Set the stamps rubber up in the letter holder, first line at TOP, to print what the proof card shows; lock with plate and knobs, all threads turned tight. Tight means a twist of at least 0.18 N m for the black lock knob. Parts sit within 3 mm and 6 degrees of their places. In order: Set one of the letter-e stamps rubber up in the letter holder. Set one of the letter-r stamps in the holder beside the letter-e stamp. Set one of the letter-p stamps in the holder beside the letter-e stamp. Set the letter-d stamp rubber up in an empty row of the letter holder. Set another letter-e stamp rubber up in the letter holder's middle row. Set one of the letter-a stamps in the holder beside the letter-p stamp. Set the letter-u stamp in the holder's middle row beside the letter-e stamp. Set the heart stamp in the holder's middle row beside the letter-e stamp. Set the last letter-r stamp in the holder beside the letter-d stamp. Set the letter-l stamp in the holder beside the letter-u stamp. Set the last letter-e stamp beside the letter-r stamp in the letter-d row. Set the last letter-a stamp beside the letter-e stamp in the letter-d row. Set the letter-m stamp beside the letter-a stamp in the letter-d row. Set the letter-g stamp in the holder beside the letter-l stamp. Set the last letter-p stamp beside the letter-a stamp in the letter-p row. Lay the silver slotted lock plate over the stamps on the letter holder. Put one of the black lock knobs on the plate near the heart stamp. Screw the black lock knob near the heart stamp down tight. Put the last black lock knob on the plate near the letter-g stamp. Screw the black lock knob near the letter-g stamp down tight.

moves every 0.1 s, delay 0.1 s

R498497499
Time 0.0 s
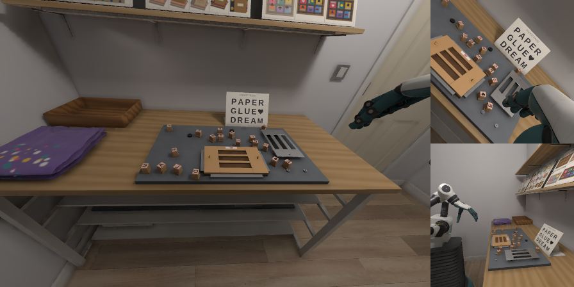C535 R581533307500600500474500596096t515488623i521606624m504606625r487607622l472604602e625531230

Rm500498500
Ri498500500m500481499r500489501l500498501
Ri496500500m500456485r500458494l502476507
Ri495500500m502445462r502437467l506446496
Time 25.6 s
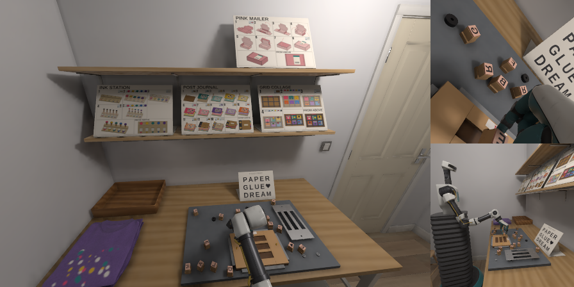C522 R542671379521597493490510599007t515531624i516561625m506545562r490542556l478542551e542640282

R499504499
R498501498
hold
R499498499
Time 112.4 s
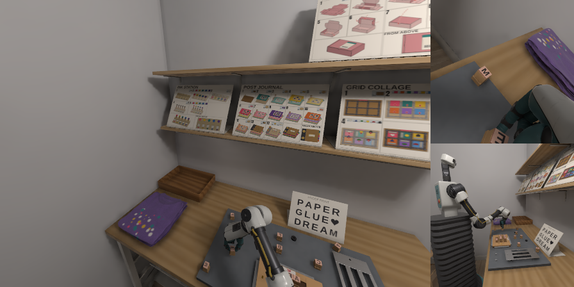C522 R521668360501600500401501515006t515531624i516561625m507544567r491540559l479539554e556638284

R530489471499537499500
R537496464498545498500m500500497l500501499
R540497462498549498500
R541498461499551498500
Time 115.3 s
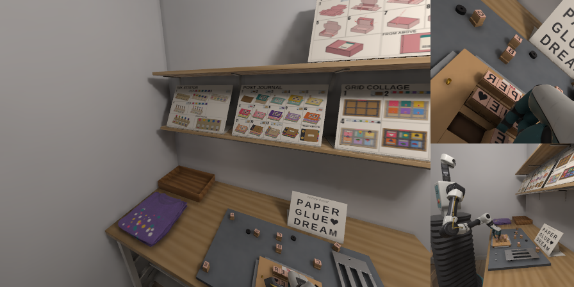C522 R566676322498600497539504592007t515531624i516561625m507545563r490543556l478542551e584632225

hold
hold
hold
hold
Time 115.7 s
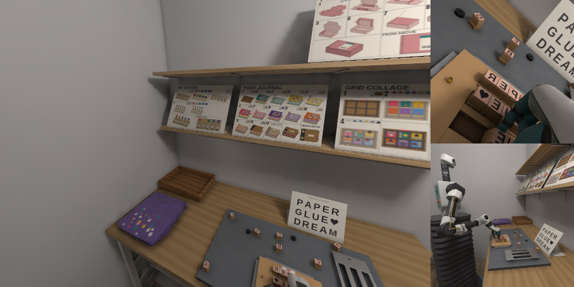C521 R566676322500600500539500592007t515532624i515562625m507545563r490543556l478542551e582633223

hold
R498500501
R498500502
hold
hold
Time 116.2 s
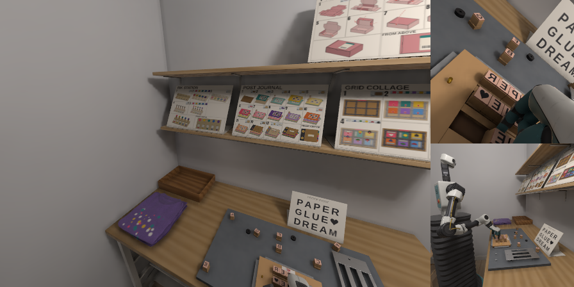C521 R566676322500600500539500592007t515532624i515562625m507545563r490543556l478542551e581633223

Rt502510497i501491497
R499500501500501500500t501504499i501496499
Rt500499500i500501500
Rt500497500i500503500
R499499501t500497500i500504500
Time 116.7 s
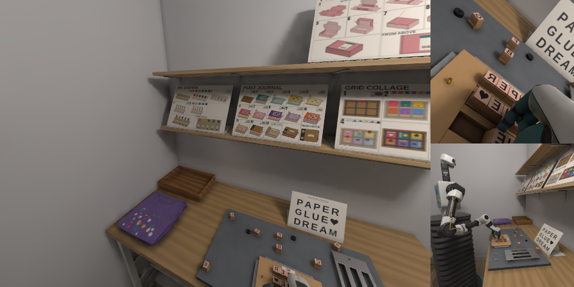C521 R566677322499600500540500592009t515530624i516563625m507545563r490543556l478542551e581633223

R499496501
R498489501500499499500
R498483503t500497500i499503500m500500502r500499501l500499501
R498482511500497499500i499503500m500499506r500499502
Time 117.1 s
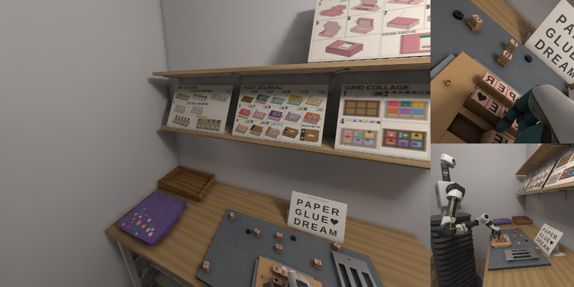C521 R566673322500600500539500592013t515527624i515566625m507545563r490543556l478542551e583633224

R498485522499493499500m500498507r500498506l500499504
R501491535499489498500m499499507r500499504l501497505
R505496544499486497500m499498504l501499506
R511498545499485496500t500499500m500500502r500498503
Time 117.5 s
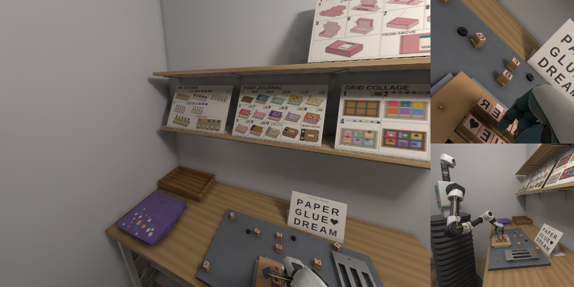C521 R567669336503600499525500597016t515525624i515569625m506543571r490541561l478539556e590632239

R517498543499484496500m500500502r500498503l500501503
R525499538500483496500r500499503l500500502
R531499534501484497500r500500502
R539499530501484497500m500501502
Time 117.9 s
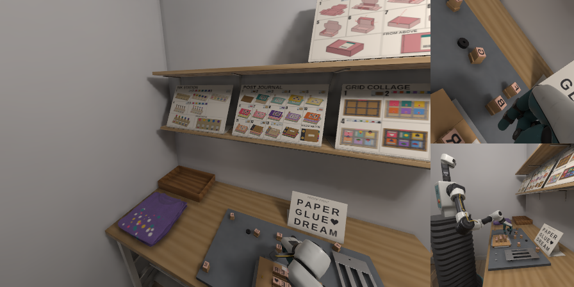C522 R577669352509600499501501600016t515525624i515569625m506542573r490539564l478539559e603621253

R545499527500484496500r500501501
R553499522500483496500r500501501
R557499518501484497500
R554498513502487497500
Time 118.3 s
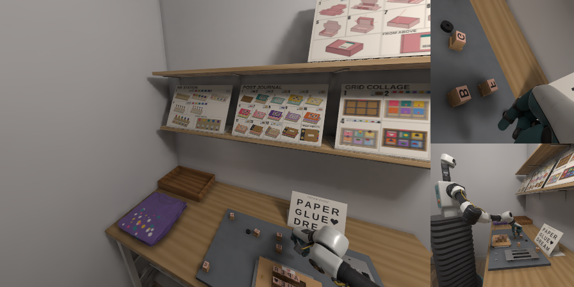C522 R600669363514599502477501597017t515524624i515569625m506543574r490540565l478539559e616599262

R549497509502489498500
R546498506501490498500
R546498505501491497500
R545498502501491497500
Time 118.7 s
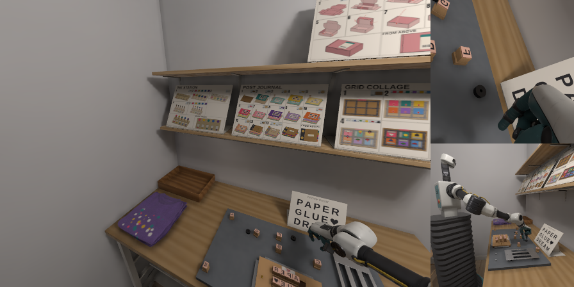C522 R621669367516598507462500593017t515524624i515569625m506543574r490540566l478539559e619590268

R546498501501491498500
R544498500501492498500
R535498499501493499500
R525498499500494499500
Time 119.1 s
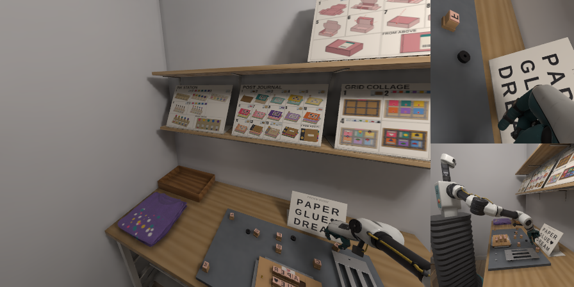C522 R640669368518598510452500588017t515524624i515569625m506543574r490540566l478539559e615594273

R511498499
hold
hold
hold
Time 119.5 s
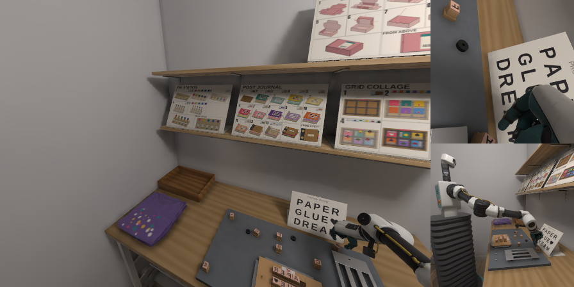C522 R644669368518598510449500586017t515524624i515569625m506543574r490540566l478539559e614596276

hold
R499498498
R498497497
R498496497
hold
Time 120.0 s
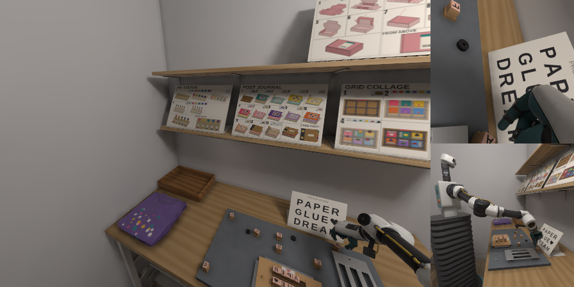C522 R644669367518598510449500586017t515524624i515569625m506543574r490540566l478539559e614595275

hold
R498499500
R500506503
R501514506
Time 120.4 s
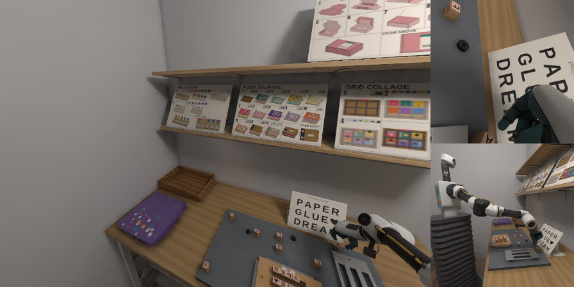C522 R644669368518598510449500586017t515524624i515569625m506543574r490540566l478539559e613597277

R500519506
R500518505t500504500i500496500
R499513502
R498506500t500504500i500496500
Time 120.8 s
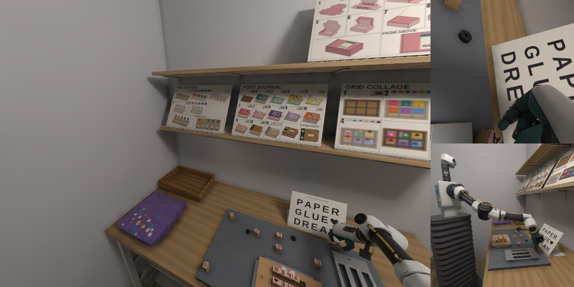C522 R645678371517598510449500586014t515526624i515568625m507543574r490540566l478539559e604604286

R499501498500501499500t500504500i500495500
Rt500504500
Ri500495500
Rt500499500i500499500
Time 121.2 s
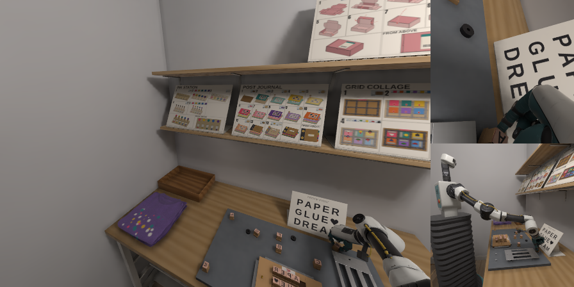C522 R645679371518598510450500586008t515530624i515563626m506543574r490540566l478539559e603604288

Rt501504499i501494499m500500499
Rt501510497i502490497m500500497r500500497l501500497
Rt501513496i502488496
Rm500500497r500500497
R496497497t501513496i502488496m500500497r500500497l501500498
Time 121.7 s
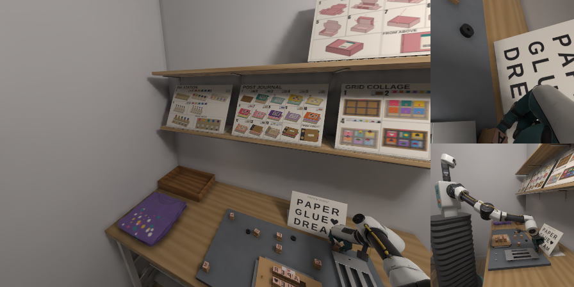C522 R645679371518598510450500587006t515531624i516561625m507543572r490540563l479539557e603604288

Rm500500497l501500498
Rt501512497m500500497r500500497l500500498
R497496498m500500497r500500497l500500498
hold
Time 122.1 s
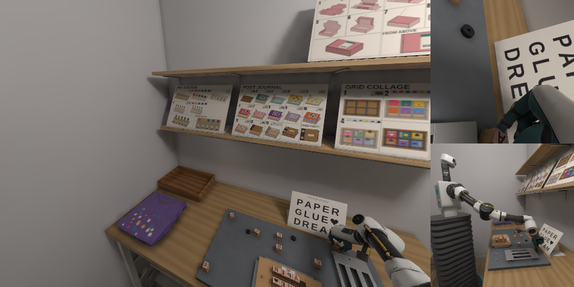C522 R645679371518598510450500587006t515531624i516561625m507544568r491540560l479539554e604604286

Rm500500497r499501498l500501498
hold
R498496497
R498490498t502513496m500501498r500501499l500501499
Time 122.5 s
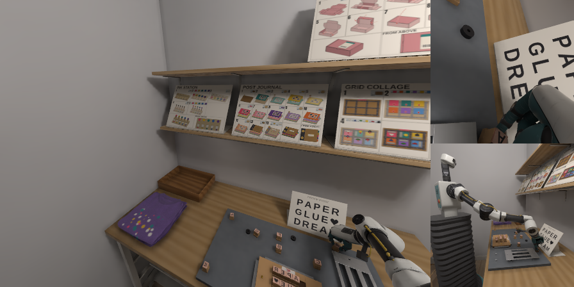C522 R645679371518598510450500587006t515531624i516561625m507544565r490541558l478540552e604604286

R498481498
R495472497501498500500
R487466494501494500500r500501499l500501499
R471469489500485499500
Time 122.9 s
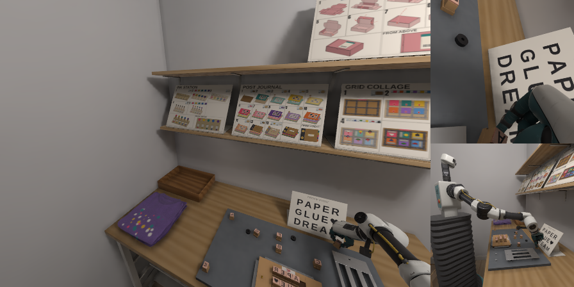C522 R643669370518598512447500585007t515532624i516561625m507545563r490542557l478541551e612598278

R451481483499474499500
R439492478498465499500
R434497475498461499500
R434498474499459500500
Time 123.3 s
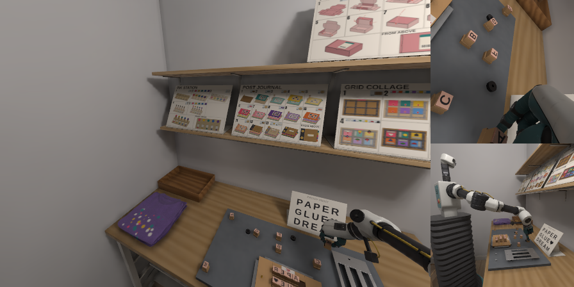C522 R619665362514598517414503551007t515532624i516561625m507545563r490542556l478542551e619583273

R436498472499459500500
R438497470500458499500
R441497469500458499500
R444497469500459499500
